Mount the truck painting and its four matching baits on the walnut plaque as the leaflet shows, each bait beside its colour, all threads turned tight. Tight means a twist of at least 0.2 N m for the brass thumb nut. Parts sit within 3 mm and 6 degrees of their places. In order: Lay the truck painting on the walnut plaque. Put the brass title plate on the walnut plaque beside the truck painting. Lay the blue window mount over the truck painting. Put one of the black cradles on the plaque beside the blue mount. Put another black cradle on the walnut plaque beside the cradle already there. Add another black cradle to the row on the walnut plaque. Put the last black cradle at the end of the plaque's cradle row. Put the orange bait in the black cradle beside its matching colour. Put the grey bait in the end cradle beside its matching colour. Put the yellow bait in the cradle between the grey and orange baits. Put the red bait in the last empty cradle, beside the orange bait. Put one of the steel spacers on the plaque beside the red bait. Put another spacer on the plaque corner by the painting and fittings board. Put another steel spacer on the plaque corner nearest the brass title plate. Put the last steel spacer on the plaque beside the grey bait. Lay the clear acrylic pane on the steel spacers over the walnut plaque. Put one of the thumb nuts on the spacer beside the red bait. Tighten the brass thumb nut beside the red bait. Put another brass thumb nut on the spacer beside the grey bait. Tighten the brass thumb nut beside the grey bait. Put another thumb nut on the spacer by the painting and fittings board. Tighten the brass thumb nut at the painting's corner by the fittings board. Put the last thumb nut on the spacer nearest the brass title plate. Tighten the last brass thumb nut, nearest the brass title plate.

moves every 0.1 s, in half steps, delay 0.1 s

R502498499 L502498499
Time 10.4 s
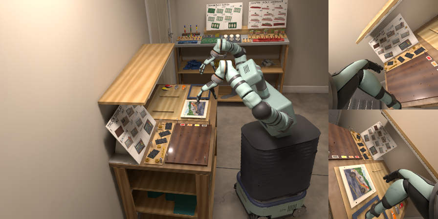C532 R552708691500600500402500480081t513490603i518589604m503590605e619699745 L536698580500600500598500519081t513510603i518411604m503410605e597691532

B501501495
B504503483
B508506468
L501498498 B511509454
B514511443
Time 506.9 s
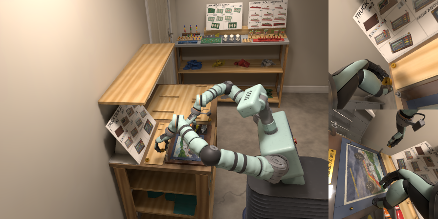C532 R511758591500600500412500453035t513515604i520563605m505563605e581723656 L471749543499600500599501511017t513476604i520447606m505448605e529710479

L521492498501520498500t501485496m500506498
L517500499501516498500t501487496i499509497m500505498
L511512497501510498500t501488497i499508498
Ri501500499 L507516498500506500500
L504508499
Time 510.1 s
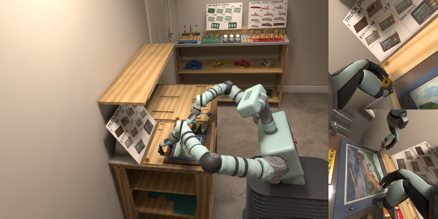C532 R511758590500600500412500453035t513516604i520563605m505563605e581723656 L474757543500600500600500497025t512481605i520443605m505444605e528714472

Lt501502500
Lt501499500
Ri499500501
Lt500499500
Lm501500500
R502498499
Ri500499500 Li500501500
hold
R502504499
R502510499
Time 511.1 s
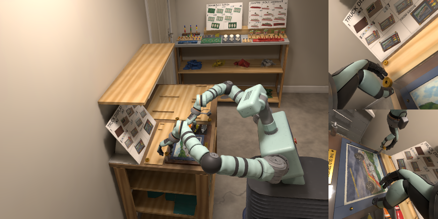C532 R511758590500600500412500453035t513516604i520564605m505562605e581723656 L474757543500600500600500497030t513482605i520440605m506439605e528714472

R502512499m500501500
R502514499
R502514501502500499500
Ri501498500
Rt501500501
hold
L503496497
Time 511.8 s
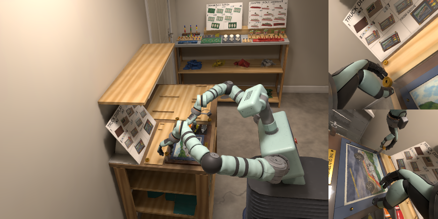C532 R511758590500600500412500453035t513516604i520564605m505563605e581723656 L474757543500600500600500497030t513482605i520440605m506439605e528715473

R501516498t500499501 L518496482
L529498473498500499500
R502516499 L516498496i499501500
Rm500501501 L501498527i499506499
R501514502 L504498543i499508499
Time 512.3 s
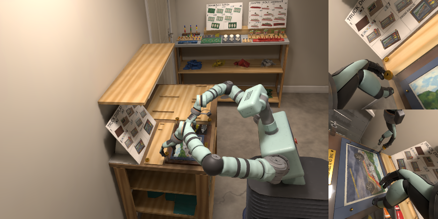C532 R511758590500600501412500453035t512515605i520562605m505563605e580723656 L477757542500600500600500497033t513482605i520434606m506439605e528714471

Rt502500500 L508498544500500500500i500508499
L481498524i499507499
R504516501 L451498498i500501500m500507499
Rt502500500 L466498482i500498500
L496498476m500501500
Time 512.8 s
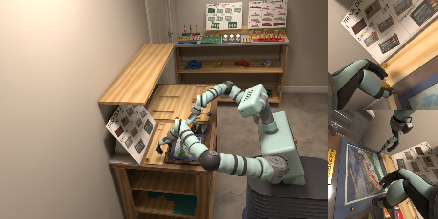C532 R511758590500600500412500453035t512516604i520563605m506564605e581723656 L471757545500600500600500497032t515485605i520441605m506440605e527716476

Ri500499500 L497498472
L493498473t496496499
L520500474t495493499
L549500481t496491499
R502516501 L536498506t499497500
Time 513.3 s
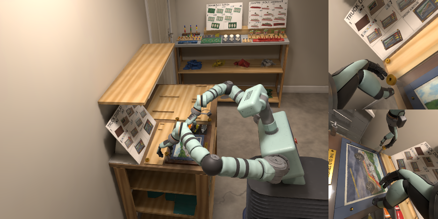C532 R511758590500600500412500453035t512515604i520563605m506563605e581723656 L476757539499600500600501497029t512481604i520439605m506440605e529714468

L507496533t501500500
R501518502t503500501 L503498547
L508498544i501506500
Ri500501500 L481498524t501501500i501505500
L450498500i500501500m500507498
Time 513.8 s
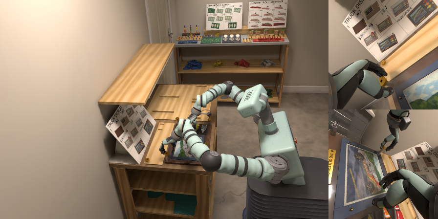C532 R511758590500600500412500453035t512516605i520563605m506564605e580723656 L475757547500600500600500498030t512481604i520440605m506437606e527715476

Rm499500500 L466500482m500503499
R500516500t503499500 L496500476
L497500472t497497500i500499500m500499501
R500518500 L492500471t495496500
Rm500499500 L520500472e508488471
